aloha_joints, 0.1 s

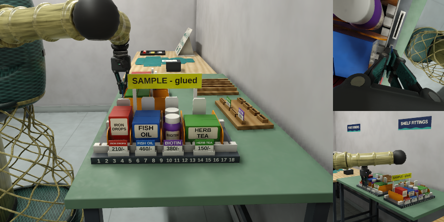R joints 98 51 75 133 -93 -80 5, 528 -139 61, 1 0 -100, -97 23 -1, 2. Torso joints 608. Base. Camera 399 -1364 384, 25 91 -33, 96 -26 -1
[1.704, 0.886, 1.315, 2.325, -1.622, -1.400, 0.094, 0.02, 0.608, 0.000, 0.000, 0.000]

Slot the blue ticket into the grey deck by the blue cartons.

[1.704, 0.888, 1.314, 2.326, -1.622, -1.400, 0.093, 0.11, 0.608, 0.000, 0.000, 0.000]
